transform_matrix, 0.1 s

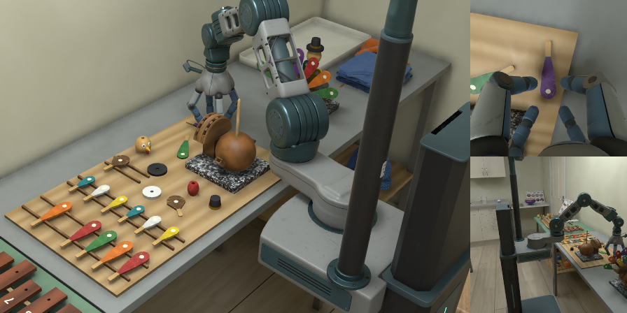R 623 -199 58, 0 0 -100, -57 -82 0, 58, tips 0 -38 157, 39 0 158, 0 39 158, -38 0 158. Base. Camera -515 1151 1114, 51 -66 -56, -76 -64 6
matrix: 0.819 -0.574 0.004 0.623 -0.574 -0.819 -0.001 -0.199 0.004 -0.001 -1.000 0.058; gripper: 0.058; thumb: 0.000 -0.038 0.157; index: 0.039 0.000 0.158; middle: 0.000 0.039 0.158; ring: -0.038 0.000 0.158
base: 0.000 0.000 0.000

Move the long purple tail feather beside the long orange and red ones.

matrix: 0.819 -0.573 0.004 0.624 -0.573 -0.819 -0.001 -0.199 0.004 -0.001 -1.000 0.055; gripper: 0.057; thumb: 0.000 -0.037 0.157; index: 0.037 0.000 0.157; middle: 0.000 0.037 0.157; ring: -0.037 0.000 0.157
